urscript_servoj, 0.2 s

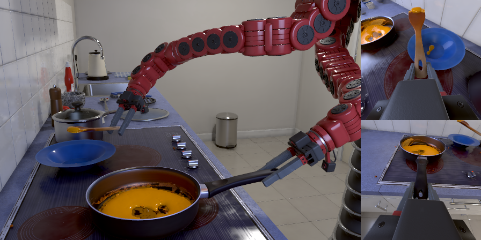R joints -87 21 -14 4 -71 -23 86, 129 529 978, 62 58 -53, 68 -73 0, 33. L joints 46 29 -25 -4 -53 -29 113, 628 496 1002, -11 77 -63, 99 15 0, 29. Torso joints 787. Camera -96 1245 1315, 52 -81 -26, -84 -54 0
servoj([-1.5132, 0.3640, -0.2405, 0.0745, -1.2376, -0.4031, 1.4997]) # right
rq_move(149) # right
servoj([0.8106, 0.4985, -0.4392, -0.0682, -0.9237, -0.5143, 1.9656]) # left
rq_move(163) # left
set_torso([0.787])

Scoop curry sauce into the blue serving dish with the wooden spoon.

servoj([-1.5166, 0.3652, -0.2389, 0.0730, -1.2361, -0.4036, 1.5043]) # right
rq_move(165) # right
servoj([0.7174, 0.4922, -0.4306, -0.0564, -0.9318, -0.5048, 1.9094]) # left
rq_move(255) # left
